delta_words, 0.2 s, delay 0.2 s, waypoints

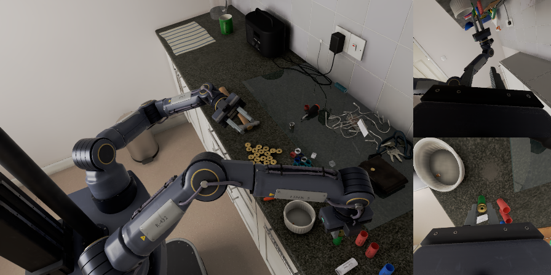R 233 776 336, 5 100 1, 99 -5 16, 21. L 17 634 644, 51 -4 -86, 74 -48 46, 36. Camera 844, -12 72 69, 99 17 0

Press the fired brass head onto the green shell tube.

R down 1 tipleft 4 close 21 L right 0 tipaway 1
